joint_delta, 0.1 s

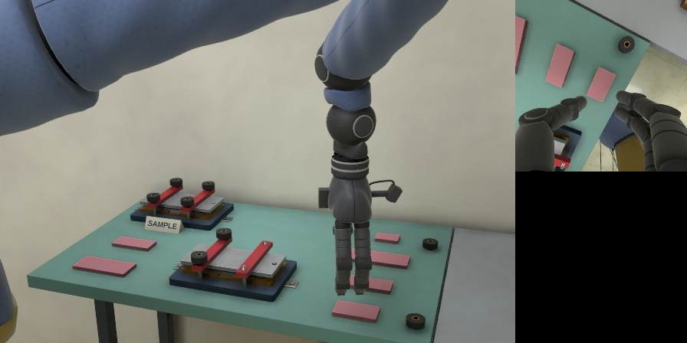R joints 117 39 -133 116 -58 8 -67, 681 -250 879, 0 0 -100, -66 -75 0, 48, tips 0 -36 177, 15 35 178, -15 35 178. Torso joints 666. Base. Camera -56 -875 1376, 62 72 -31, 75 -66 -2

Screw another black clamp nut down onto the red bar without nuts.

R512524461460514516268501t500500500i500500500m500500500 B500500500
